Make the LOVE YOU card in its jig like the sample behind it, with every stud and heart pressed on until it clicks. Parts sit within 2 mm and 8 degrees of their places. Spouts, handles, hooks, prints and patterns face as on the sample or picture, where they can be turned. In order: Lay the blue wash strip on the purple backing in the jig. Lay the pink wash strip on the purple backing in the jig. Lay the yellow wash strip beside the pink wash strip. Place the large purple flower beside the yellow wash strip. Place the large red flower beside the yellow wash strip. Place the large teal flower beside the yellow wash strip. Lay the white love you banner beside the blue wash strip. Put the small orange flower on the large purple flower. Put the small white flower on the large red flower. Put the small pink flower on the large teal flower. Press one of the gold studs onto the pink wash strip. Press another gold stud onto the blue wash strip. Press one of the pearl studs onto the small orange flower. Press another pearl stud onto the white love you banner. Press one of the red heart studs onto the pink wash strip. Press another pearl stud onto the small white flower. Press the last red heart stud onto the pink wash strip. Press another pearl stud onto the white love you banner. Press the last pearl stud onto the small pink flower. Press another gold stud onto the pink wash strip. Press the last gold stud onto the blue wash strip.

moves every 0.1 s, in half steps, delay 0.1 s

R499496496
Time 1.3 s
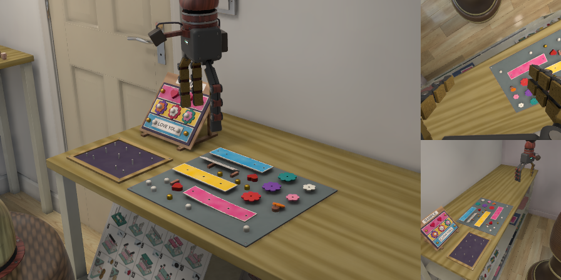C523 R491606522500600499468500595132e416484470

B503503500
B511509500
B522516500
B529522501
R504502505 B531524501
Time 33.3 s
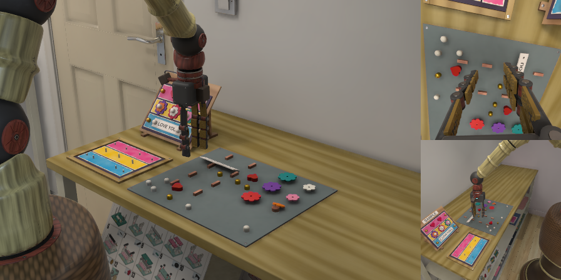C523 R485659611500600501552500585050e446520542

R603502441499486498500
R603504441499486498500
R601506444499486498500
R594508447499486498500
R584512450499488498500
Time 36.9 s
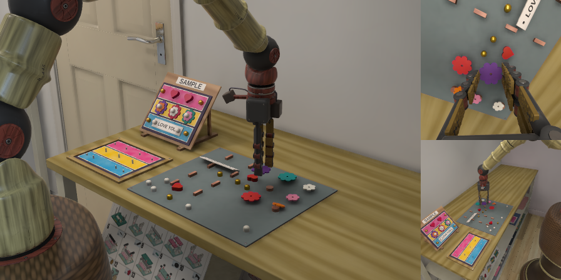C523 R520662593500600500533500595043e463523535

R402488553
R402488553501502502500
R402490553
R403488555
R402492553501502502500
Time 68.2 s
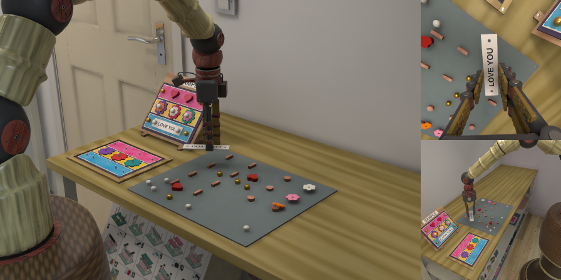C523 R492662625500600500511500599028e451530550

R447490506500460500500
R446492504500460500500
R448492503500462500500
R448494503500462500500
R448494503500462500500
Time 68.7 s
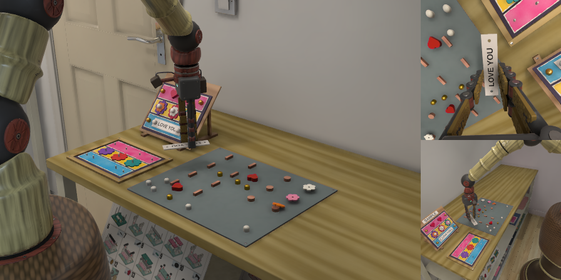C523 R479661627500600500476500597028e444526550

R446494504500460500500
R446492504500460500500
R446496504501460502500
R448496503501462502500
R446496504500462500500
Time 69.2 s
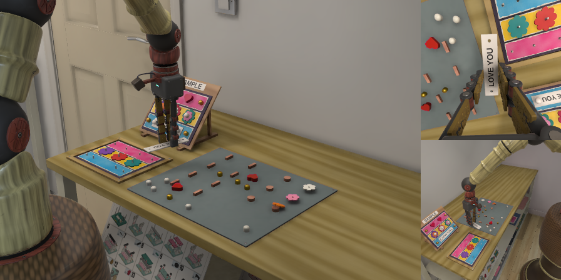C523 R464660628500600500441500581028e436523551

R446496504500460500500
R446498504500460500500
R448498503500462500500
R447498506500462500500
R449496505500460500500
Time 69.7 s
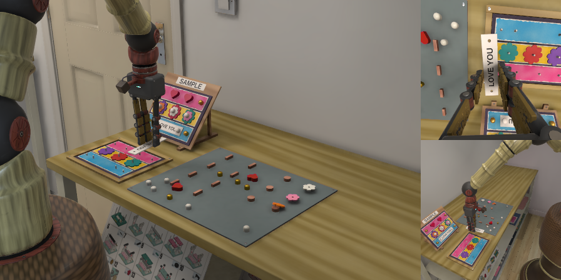C523 R452661630500600500419500558028e430522552

R446498504500460500500
R448498503500462500500
R446500504500462500500
R448500503501460502500
R448502503501460502500
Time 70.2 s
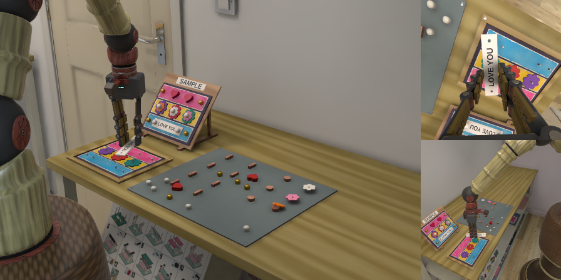C523 R439661632501600500404501527028e423522553

R452502502500462500500
R452502502500462500500
R456504502500460500500
R458504502500460500500
R463506502500462500500
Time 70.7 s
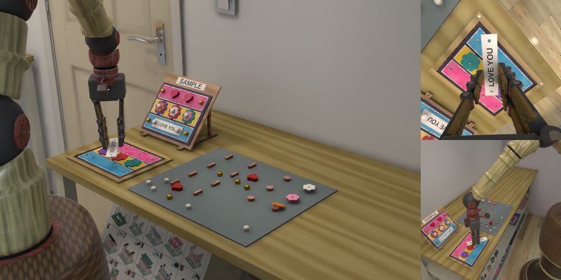C523 R427663633500600500400500491028e417522554

R465508502500462500500
R471512502500460500500
R477512501503462501500
R487506500503476501500
hold
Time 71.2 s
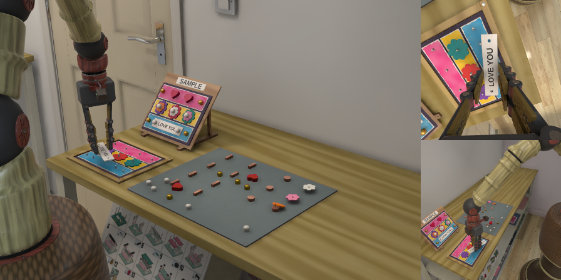C523 R420666634500600500409500459028e413524556

hold
hold
hold
R495504498500484500500
R493512498500468500500
R495516498499462498500
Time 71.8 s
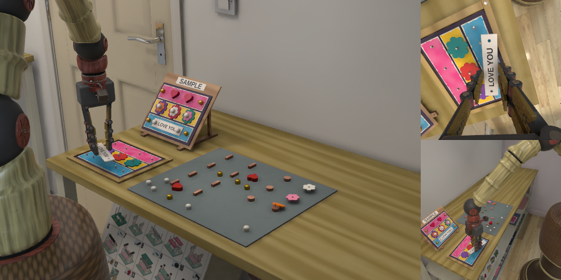C523 R419667634500600500411500454028e413525556

R499512498499462498500
R499508498500468500500
R499504498503476501500
R499500498502488499500
hold
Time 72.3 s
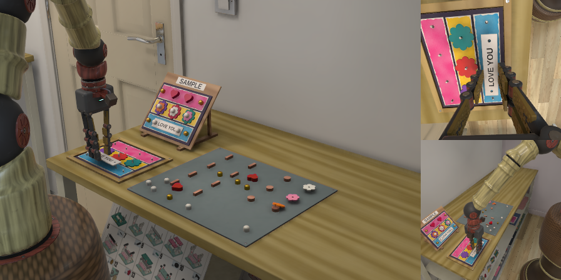C523 R419671634500600500429500430028e413527558

R497496499500500500500
hold
hold
R501496496
hold
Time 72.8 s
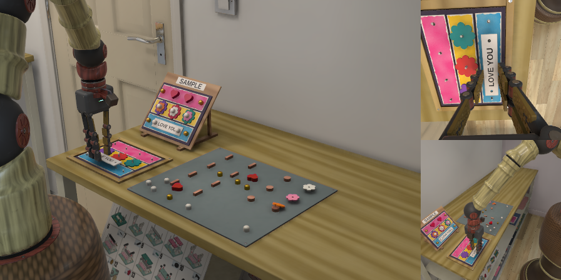C523 R419671634500600500430500429028e413527558

R499498496
R497500499
R497504499
R499506498
R499508498
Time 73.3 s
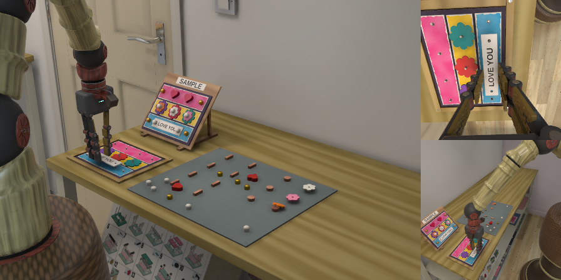C523 R419672634500600500430500429028e413528558

R499508498
R499506496
R499504496
R499502496
hold
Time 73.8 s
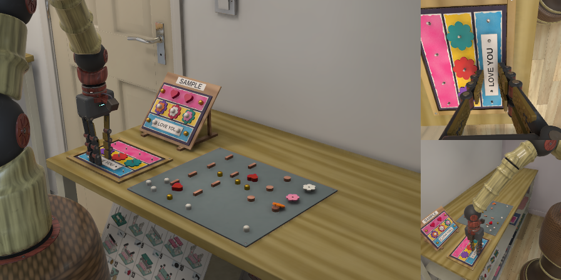C523 R419674634500600500430500429028e413530559

hold
hold
R499496498500500500505
hold
hold
hold
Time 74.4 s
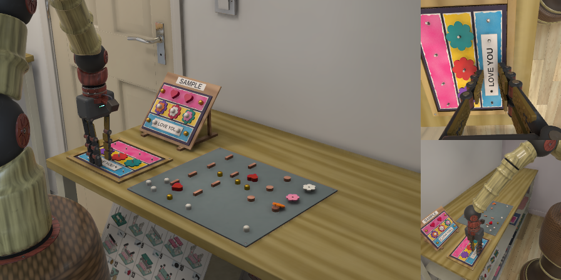C523 R419675634500600500430500429028e413530559

hold
hold
R499490496
R499480496
R502462495500500500514
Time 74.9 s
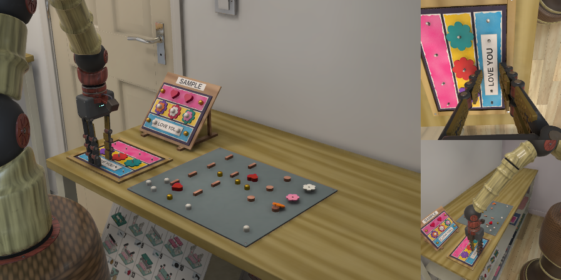C523 R419674634500600500430500429033e413529559

R508446493
R529442479500502500500
R557452461500506500500
R581468447500512500500
R594478440500516500500
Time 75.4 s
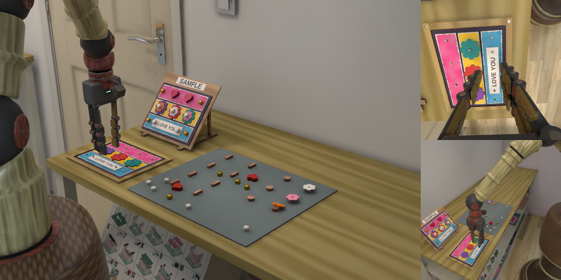C523 R427663629500600500428500431040e416521553

R597486439499518498500
R597488437499520498500
R595488438499522498500
R595488438497524499500
R597490437497524499500
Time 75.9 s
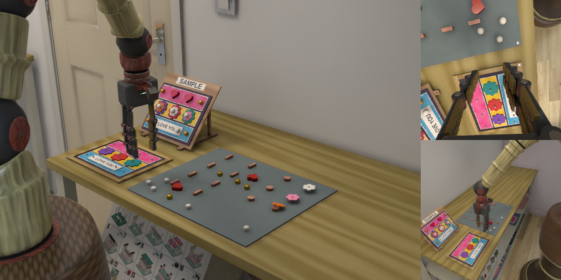C523 R452660614500600501417500445047e428515543

R597492437500526500500
R597494437500528500500
R597496437499528498500
R595498438499528498500
R595498438499528498500
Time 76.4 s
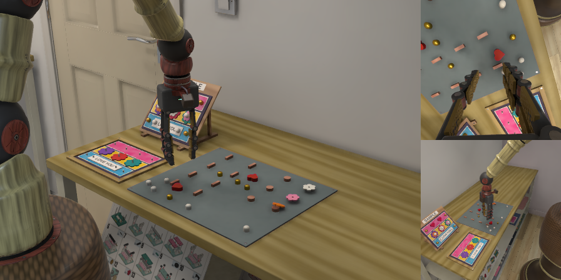C523 R477659598499600501406500466047e441513535

R597500439499528498500
R597502439499526498500
R597504439499526498500
R595504438497526499500
R595504438497526499500
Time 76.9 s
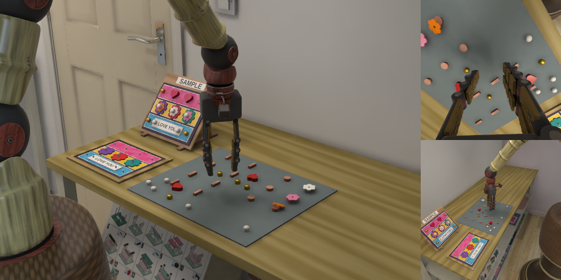C523 R502660583499600501401499490047e453514528

R594504440499524498500
R586508443499520498500
R577510448499518498500
R565514456499516498500
R550518468499514498500
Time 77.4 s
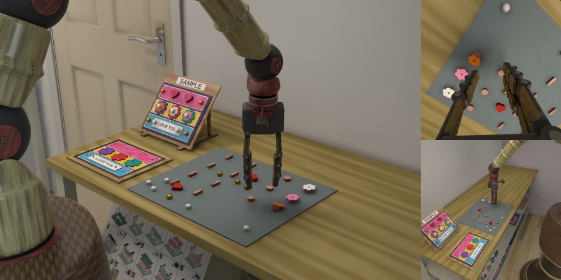C523 R525663569499600500400499509047e466518522

R533520478499510498500
R519520487
R508514491
R501508496
R499502498
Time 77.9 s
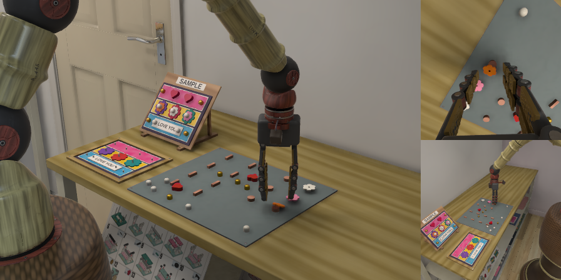C523 R531669564500600500401500515047e472523521

hold
hold
hold
hold
R497504499
R498512501
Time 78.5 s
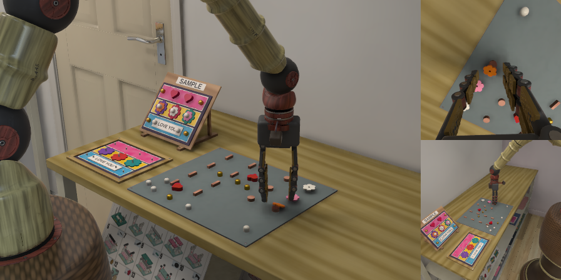C523 R532669565500600500401500515047e473523521

R498520501
R499520498
R497520497
R497514497
R497506499
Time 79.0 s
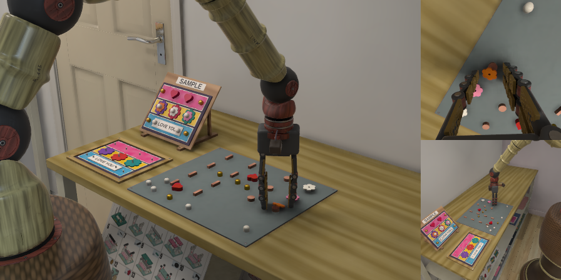C523 R531675565500600500401500515047e474527522

hold
hold
R499498496502500499479
hold
R499498496500500500500
hold
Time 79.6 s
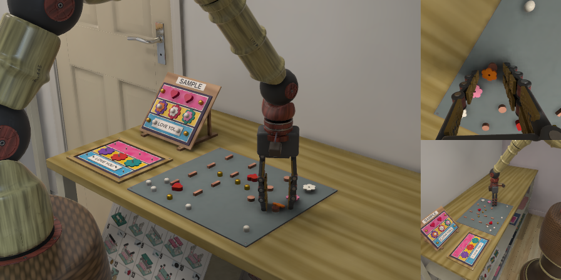C523 R531675565500600501401500515047e475527522

hold
hold
hold
hold
R497496503
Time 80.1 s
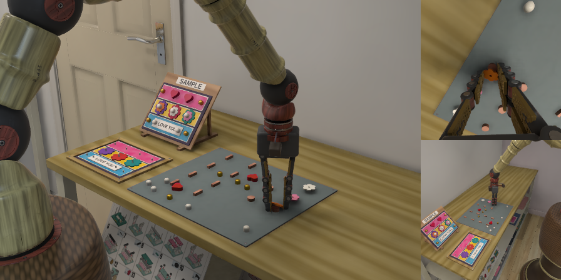C523 R531675565500600500401500514026e475527522

R493496511
R489496517
R488496519
R490496514500500500508
hold
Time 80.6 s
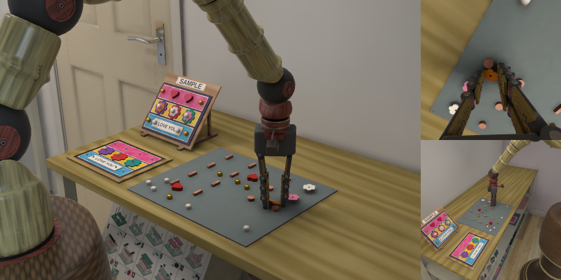C523 R529675569500600500401500514026e473528525

hold
hold
hold
hold
hold
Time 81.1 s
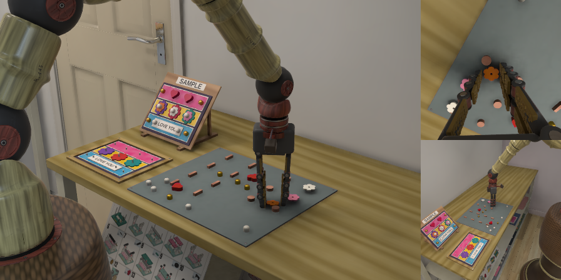C523 R529675569500600500401500514034e473528525

hold
hold
R499498496502502499500
R498498494502504499492
hold
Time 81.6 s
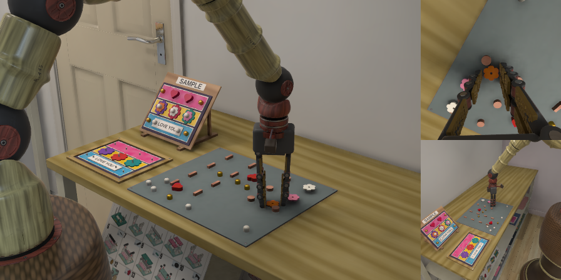C523 R529675569500600500401500515034e473528525

hold
hold
hold
hold
R499496498
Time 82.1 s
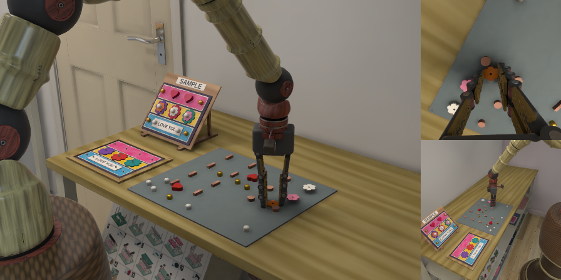C523 R529675569500600500401500516027e473528524

R499486498
R497472499
R492450503
R481436511
R453440531
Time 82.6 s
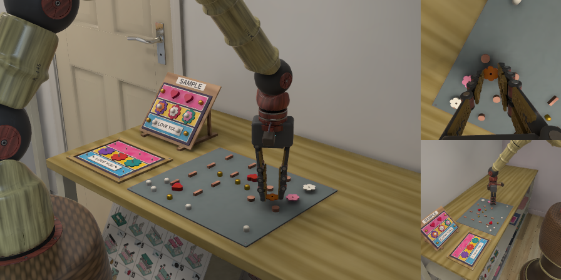C523 R528669569500600501401500516027e471524523

R426454551
R410472565
R408482570500502500500
R405488569
R405488569501502502500
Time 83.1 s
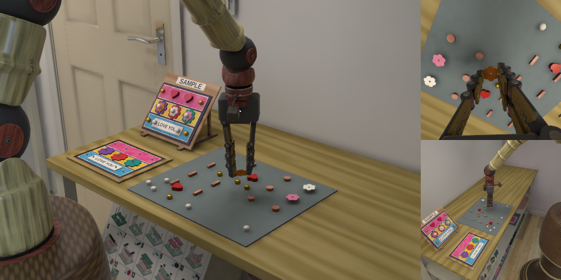C523 R509661584501600500401501517027e459517527

R403488569501502502500
R403488567501504502500
R403490567
R403490569
R403494569501502502500
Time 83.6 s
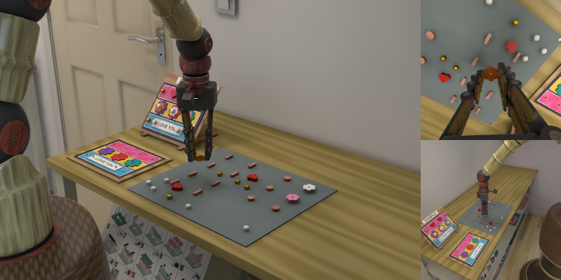C523 R484659602501600499402501519027e446516536

R406494571503504501500
R405498569503504501500
R403500569
R403502569501502502500
R403504569
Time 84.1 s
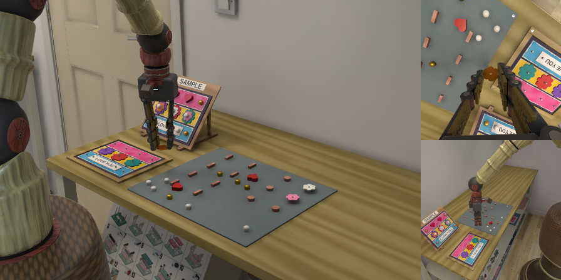C523 R457659623501600500402501522027e432519548

R405504569501504502500
R405504567
R406504566503502501500
R410506563503502501500
R417510560
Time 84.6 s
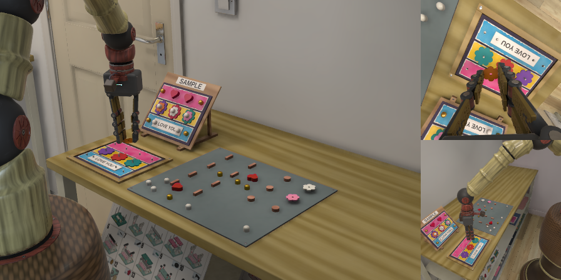C523 R435661639501600499403501524027e422525556

R426516551
R442520539503502501500
R457522530
R474524515
R486520507
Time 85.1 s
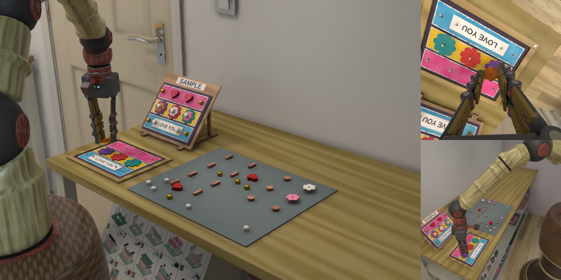C523 R420667651500600500403500525027e414534564

R494514500
R497506499
R499500498500500500500
hold
hold
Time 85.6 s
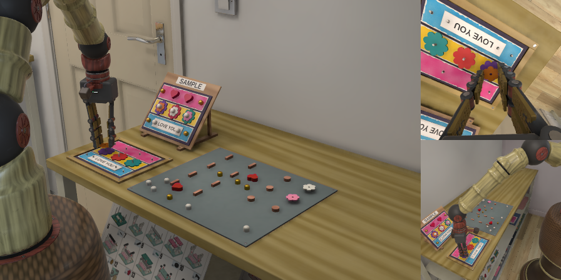C523 R419670651500600500403500525027e413537566

hold
R501500497
R501504497
R499506496
R499506496
R499510496
R499512498
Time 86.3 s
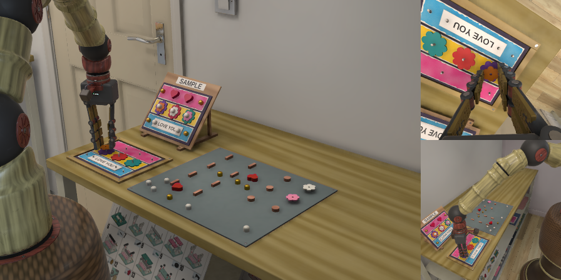C523 R419672651500600500403500525027e413539567

hold
R499498498
R499496496
hold
hold
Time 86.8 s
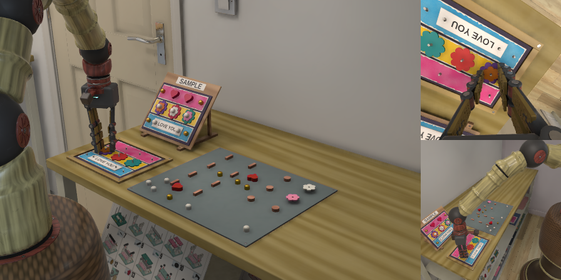C523 R419674651500600500403500525027e413540567

R499496498500500500504
hold
Re499504511
hold
hold
R499496496
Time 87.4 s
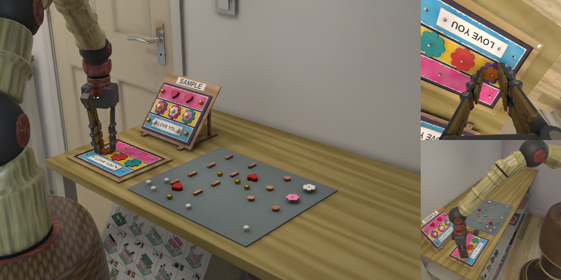C523 R419674652500600500403500525031e413539568

R499494496
R499484496
R501472496500500500508
R508454493
R521442487
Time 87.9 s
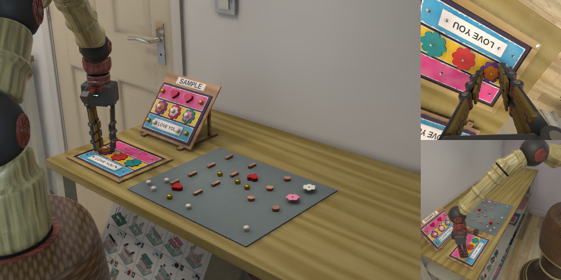C523 R419672651500600500403500525031e413538567

R550446472502504499500
R578460456500508500500
R598476447500512500500
R604484447500514500500
R604488445500516500500
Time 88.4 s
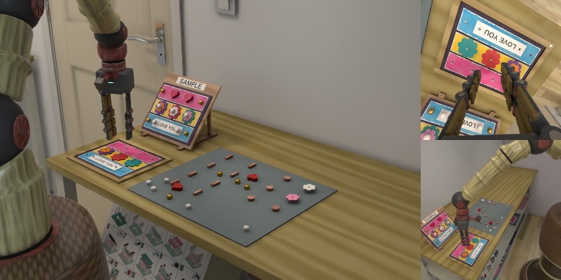C523 R434661644500600501405500530039e421528559

R602488446499520498500
R604488445499522498500
R604488445497524499500
R604488445497524499500
R604488445499526498500
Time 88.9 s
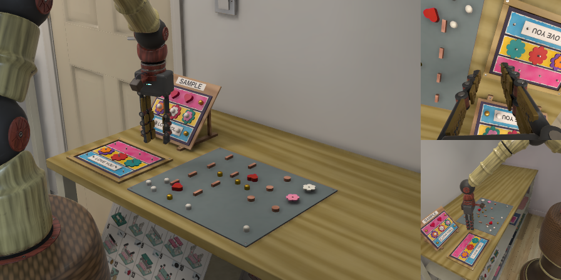C523 R464659629499600500412499548039e437523550

R604490445499526498500
R603494443500528500500
R604496445500528500500
R606498445499528498500
R604500445499526498500
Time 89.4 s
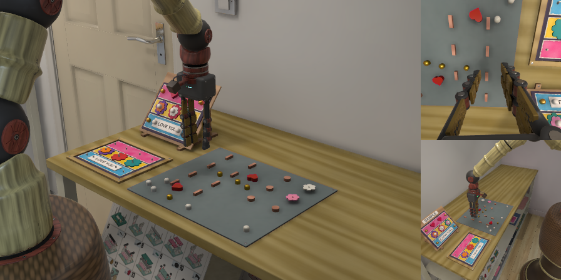C523 R488658617499600501425499566039e448522544

R603502443499528498500
R604502445499528498500
R604502445499526498500
R604504445499524498500
R604504445499524498500
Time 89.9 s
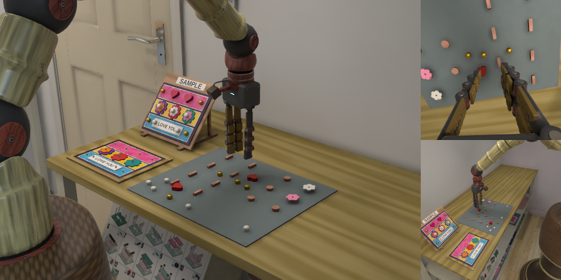C523 R515659603499600500443500582039e462525538

R600506447499524498500
R596506448499522498500
R589508452501518497500
R581512457501516497500
R564516463500514500500
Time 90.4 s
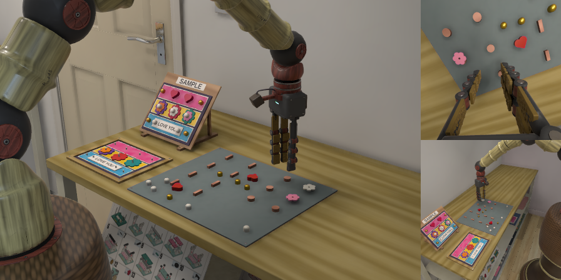C523 R541662590500600500461500592039e476532532

R546520474500512500500
R528520484
R513518489
R504510494
R501504496
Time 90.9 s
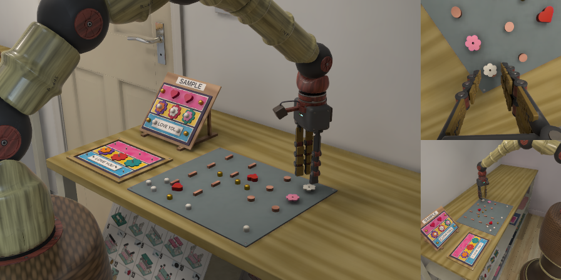C523 R553668585499600500468500595039e483539530

R499500496
hold
hold
hold
R497506499
R497516499
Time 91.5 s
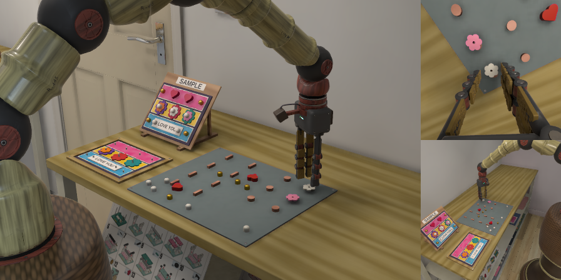C523 R553669584500600500468500595039e483540530

R497522499
R499516498
R499508498
hold
hold
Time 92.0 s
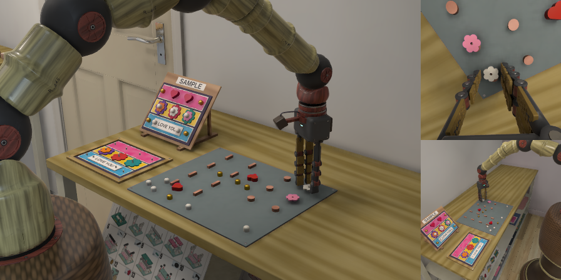C523 R553674584500600500468500595039e484543531

R499494498500500500487
hold
hold
hold
R497496497
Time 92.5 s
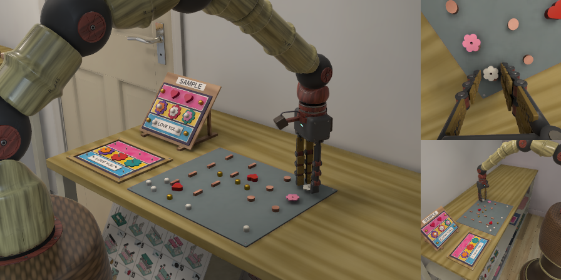C523 R553674585500600500468500595037e484543531

hold
hold
R499486498
R497472499
R490452501
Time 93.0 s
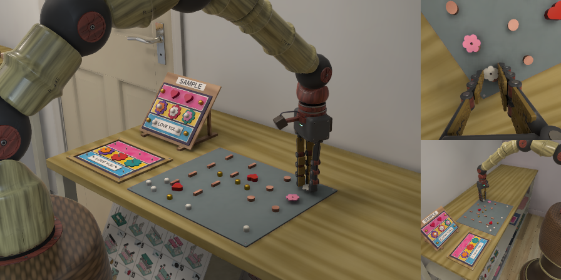C523 R553673584499600500468500595027e484543531

R475444507
R444450521
R417464535
R399476543500500500500
R394482547
